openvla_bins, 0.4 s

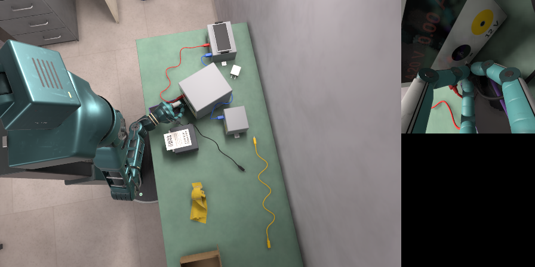R -94 -129 1260, 61 -34 72, -50 54 68, 5, tips 0 -6 149, 12 7 151, -10 6 151. Base. Camera 1253, 0 -19 -98

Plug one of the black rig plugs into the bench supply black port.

128 130 126 136 140 130 27 128 128 129 129 129 129 127 128 128 128 128 128
